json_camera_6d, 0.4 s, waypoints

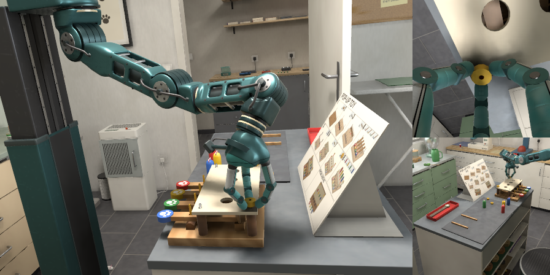R 98 139 753, 10 96 28, 85 -23 48, 22, tips 0 -20 152, 17 10 152, -16 9 152. Base. Camera 466, -10 -96 -28
{"arm": {"position": [0.098, 0.139, 0.753], "rotation": [-0.520, -0.186, 0.834, 0.848, -0.230, 0.477], "gripper": 0.022, "thumb": [0.000, -0.020, 0.152], "index": [0.017, 0.010, 0.152], "middle": [-0.016, 0.009, 0.152]}, "base": [0.000, 0.000, 0.000]}

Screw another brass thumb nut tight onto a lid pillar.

{"arm": {"position": [0.098, 0.140, 0.755], "rotation": [-0.966, 0.025, 0.258, 0.239, -0.300, 0.924], "gripper": 0.029, "thumb": [0.000, -0.024, 0.152], "index": [0.020, 0.011, 0.152], "middle": [-0.018, 0.010, 0.152]}, "base": [0.000, 0.000, 0.000]}
